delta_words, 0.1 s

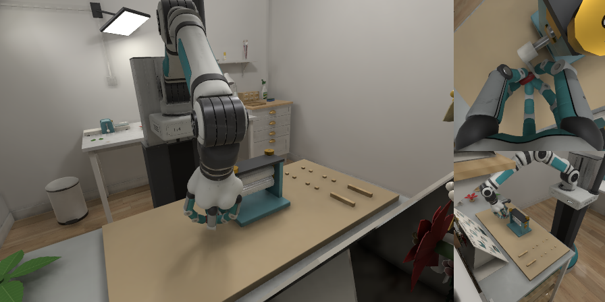R -46 304 422, -12 93 36, 51 37 -78, 11, tips 0 -18 147, 26 -8 146, 6 9 146, -7 9 146, -23 -8 146. Base. Camera 373, -2 34 94, 100 6 0

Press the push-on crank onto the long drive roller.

R right 1 tipaway 0 close 11t500515492i482501492m493487491r505489493l519502490 B500500500
